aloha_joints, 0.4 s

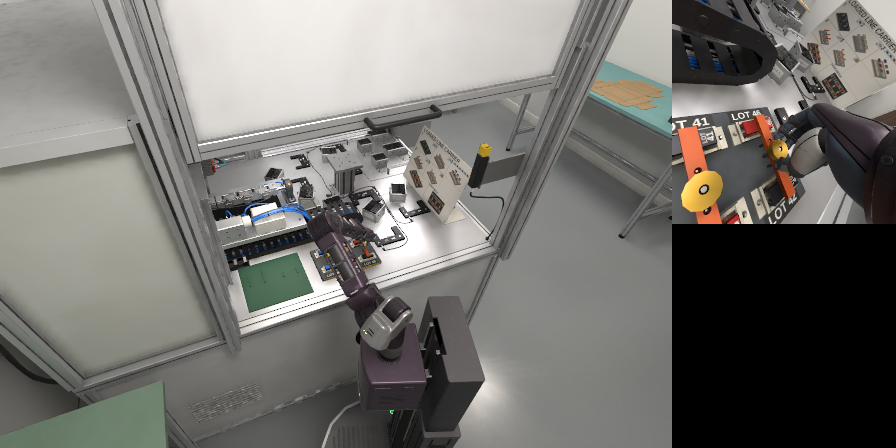R joints 138 41 96 107 -103 -9 -23, 53 -637 62, -1 0 -100, -60 -80 0, 16, tips 4 25 104, 21 54 105, 3 52 105, -9 36 47, -18 35 43. Torso joints 602. Base. Camera 200 480 1252, -2 -72 -69, -100 3 0
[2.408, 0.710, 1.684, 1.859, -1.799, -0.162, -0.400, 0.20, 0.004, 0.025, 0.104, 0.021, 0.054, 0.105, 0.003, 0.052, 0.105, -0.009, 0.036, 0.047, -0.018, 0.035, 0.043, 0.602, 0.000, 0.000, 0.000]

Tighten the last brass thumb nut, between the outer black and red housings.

[2.396, 0.707, 1.687, 1.861, -1.800, -0.170, -0.391, 0.45, 0.011, 0.015, 0.104, 0.020, 0.064, 0.105, 0.004, 0.063, 0.105, -0.009, 0.035, 0.051, -0.018, 0.034, 0.045, 0.602, 0.000, 0.000, 0.000]
